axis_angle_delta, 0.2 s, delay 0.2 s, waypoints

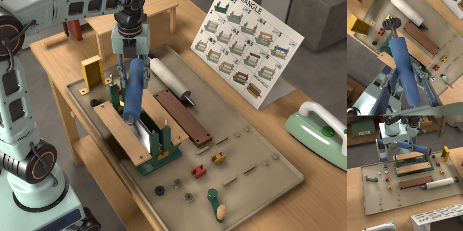R 391 93 273, 0 0 -100, 81 -59 0, 47. Base. Camera -9 -695 1112, 37 55 -75, 83 -56 0

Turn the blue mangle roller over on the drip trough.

position: 0.0 0.3 -0.1; rotation: 0.01 0.00 1.00 17.3; gripper: 3.9
base: 0.0 0.0 0.0
